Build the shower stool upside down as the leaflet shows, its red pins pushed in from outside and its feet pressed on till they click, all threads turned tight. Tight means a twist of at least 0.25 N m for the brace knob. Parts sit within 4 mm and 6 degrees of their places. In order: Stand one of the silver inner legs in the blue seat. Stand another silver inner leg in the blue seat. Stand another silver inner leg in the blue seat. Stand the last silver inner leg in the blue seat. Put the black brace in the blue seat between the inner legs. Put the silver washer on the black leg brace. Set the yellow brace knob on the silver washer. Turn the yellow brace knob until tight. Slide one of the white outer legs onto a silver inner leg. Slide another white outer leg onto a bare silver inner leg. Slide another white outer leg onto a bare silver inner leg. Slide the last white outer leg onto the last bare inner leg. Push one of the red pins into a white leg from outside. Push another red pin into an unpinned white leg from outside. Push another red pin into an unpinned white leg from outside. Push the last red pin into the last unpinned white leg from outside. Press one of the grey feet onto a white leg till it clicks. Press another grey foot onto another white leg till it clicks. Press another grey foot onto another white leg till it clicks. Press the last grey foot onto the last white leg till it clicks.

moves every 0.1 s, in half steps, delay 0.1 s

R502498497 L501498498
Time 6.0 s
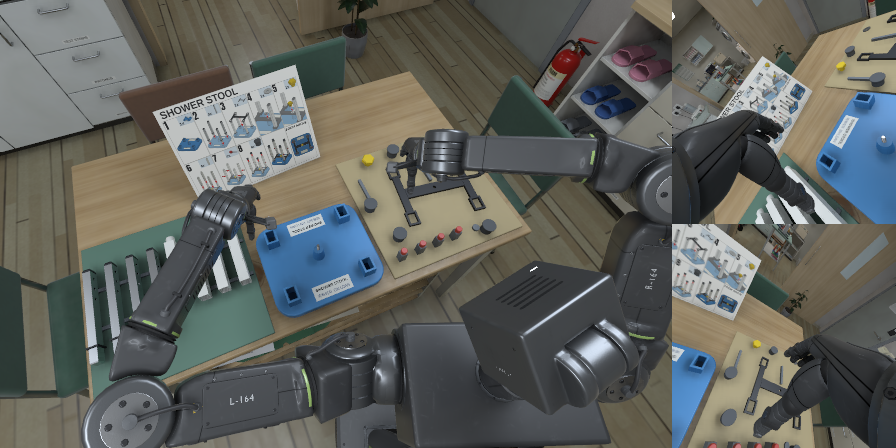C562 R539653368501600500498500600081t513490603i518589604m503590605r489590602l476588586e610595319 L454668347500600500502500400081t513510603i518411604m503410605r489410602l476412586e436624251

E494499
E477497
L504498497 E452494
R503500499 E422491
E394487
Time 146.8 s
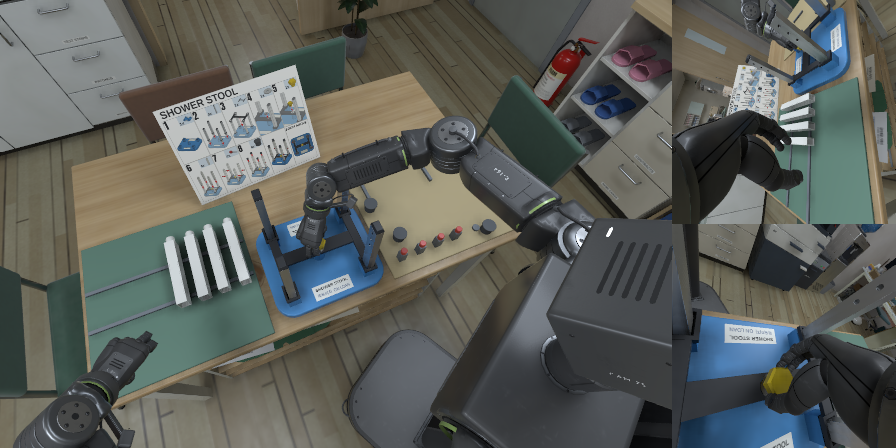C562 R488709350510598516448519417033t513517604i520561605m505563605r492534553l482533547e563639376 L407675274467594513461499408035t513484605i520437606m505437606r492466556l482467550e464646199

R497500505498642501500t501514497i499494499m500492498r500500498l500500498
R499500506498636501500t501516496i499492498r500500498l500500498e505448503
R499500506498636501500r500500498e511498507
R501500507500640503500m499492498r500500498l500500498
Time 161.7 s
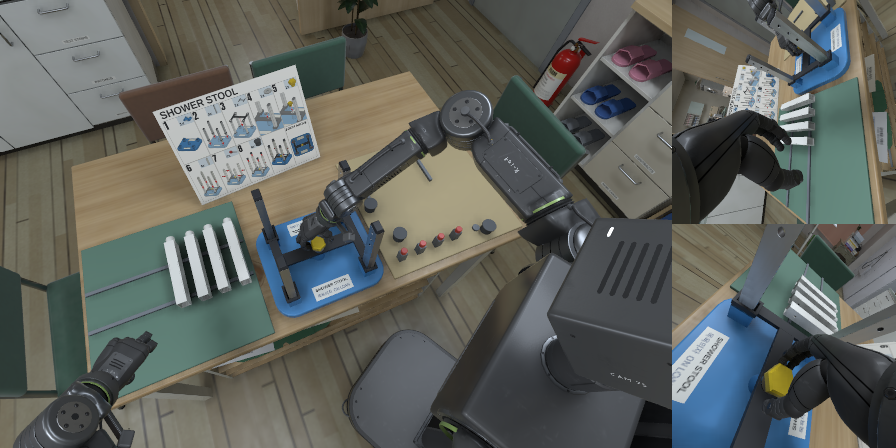C562 R488710350517598507408519467048t513509605i520570605m505570605r492533555l482533548e565630377 L407675274467594513461499408035t513484605i520437606m505437606r492466556l482467550e464646199

R506498498496360501500t500502500i500497500m500497500l501500502
R507498496497354503500t500508500i500495500m500495500
R506498495496358501500t500510500i500495500m500495500e446542462
R505498496498400501500t500504500i500495500m500499500
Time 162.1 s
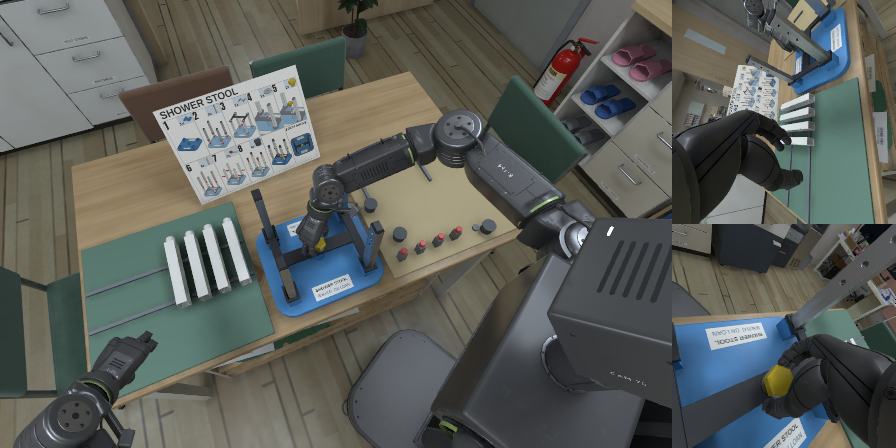C562 R488710350507598517463518409041t513513605i520566605m505567605r492533555l482533550e561641374 L407675274467594512461499408035t513484605i520437606m505437606r492466556l482467550e464646199

R503500497t500504500i500495500m500501500
R503500500500488500500t499501500i499500500m500499500
R503500500500510500500t499509498i499497499m500495499r500501499l500500499
R501500502500554500500t500515497i499494499m500492498r500500498l500500498
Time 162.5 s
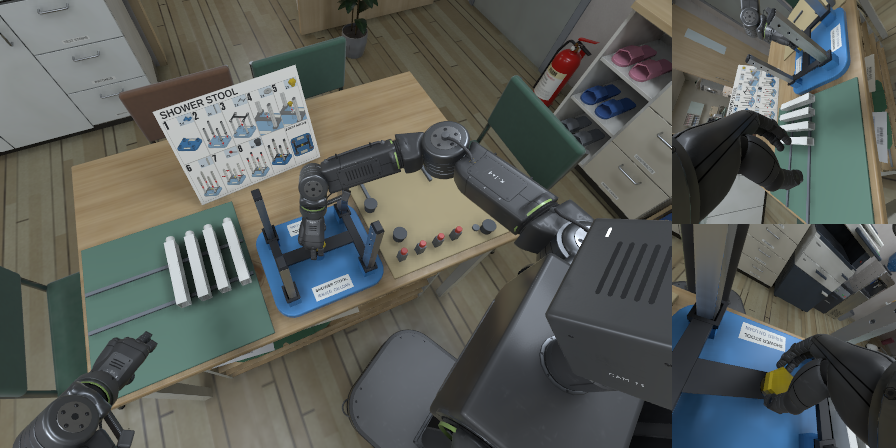C562 R488710350501599517493517402037t513515605i520564605m505565605r492533555l482533550e558642372 L407675274467594513461499408035t513484605i520437606m505437606r492466556l482467550e464646199

R498500501503600500500t501519495i499491498m500491497r500500497e537478526
R497500503503634500500i499492499m500493498l501500498
R498498504501644502500i499490498m500492498r500500498l501500498
R498498504500642503500r500500498e520432512
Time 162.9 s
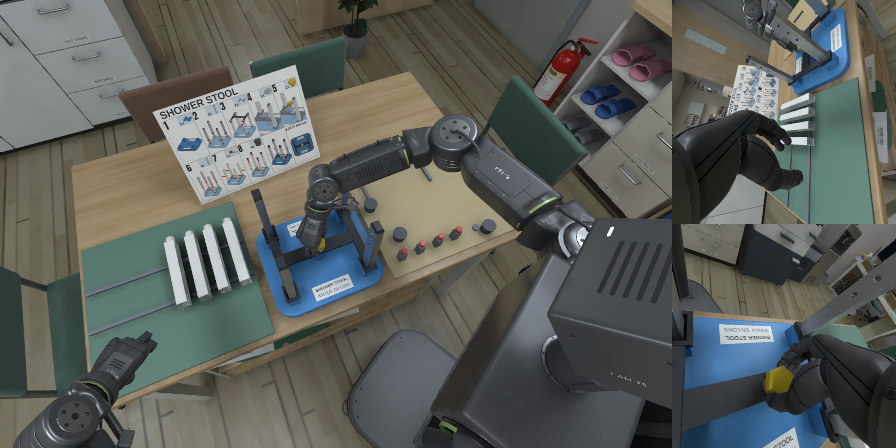C562 R488710350511598515441519422032t513518604i520563605m505563604r492533553l483533548e564637377 L407674274467594513461499408035t513484605i520437606m505437606r492466556l482467550e464645199

R499500506497636503500r500500498l500500498e505440503
R502500506498634501500r500500498l500500498e505480503
R502500506498640501500
R502500509501646502500m499491498r500500498l500500498
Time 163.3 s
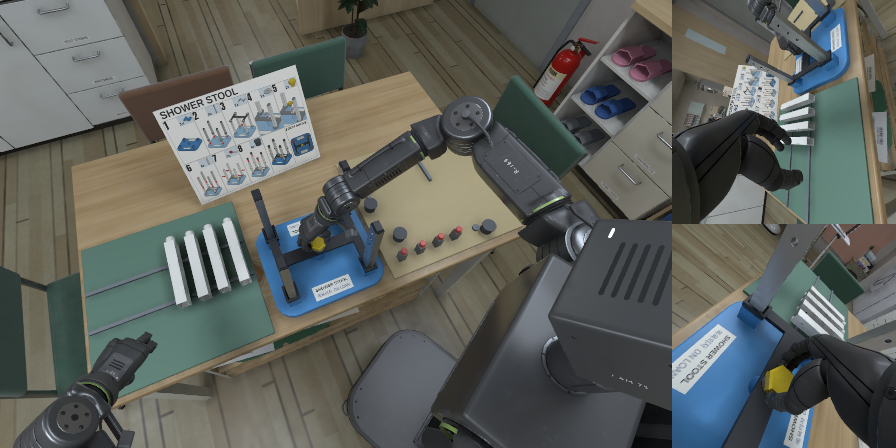C562 R488710350518598502402518489032t513518604i520563605m506563605r492533550l482533545e566631378 L407675273468594513461499408035t513484605i520437606m505437606r492466556l482467550e464645199

R505500509501650502500
R506498508503650500500e449512472
R508500506502650499500e430484456 Le499508506
R509500505502650499500r500501499l500501499e408450435
